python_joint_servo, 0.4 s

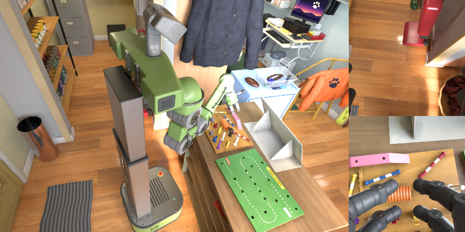R joints -24 -9 77 54 117 129 -101, 566 -56 219, 40 -13 -91, -30 -95 0, 16, tips 18 -17 146, 18 15 146, -18 15 145, -18 -15 145. L joints 84 -14 85 67 128 140 -147, 139 679 314, 8 49 -87, 99 -17 0, 126, tips 18 74 147, 18 -74 147, -18 -74 147, -18 74 147. Torso joints 745. Base. Camera -280 -704 1093, 38 61 -70, 88 -47 6
right.servo_j([-0.422, -0.154, 1.345, 0.941, 2.043, 2.244, -1.761])
right.gripper.move(0.016)
right.move_thumb(0.018, -0.017, 0.146)
right.move_index(0.018, 0.015, 0.146)
right.move_middle(-0.018, 0.015, 0.145)
right.move_ring(-0.018, -0.015, 0.145)
left.servo_j([1.471, -0.247, 1.490, 1.174, 2.242, 2.438, -2.560])
left.gripper.move(0.126)
left.move_thumb(0.018, 0.074, 0.147)
left.move_index(0.018, -0.074, 0.147)
left.move_middle(-0.018, -0.074, 0.147)
left.move_ring(-0.018, 0.074, 0.147)
torso.move(0.745)
base.move(0.000, 0.000, 0.000)

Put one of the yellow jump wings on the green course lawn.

right.servo_j([-0.425, -0.207, 1.329, 0.993, 2.071, 2.212, -1.744])
right.gripper.move(0.021)
right.move_thumb(0.018, -0.018, 0.147)
right.move_index(0.018, 0.018, 0.147)
right.move_middle(-0.018, 0.018, 0.146)
right.move_ring(-0.018, -0.018, 0.146)
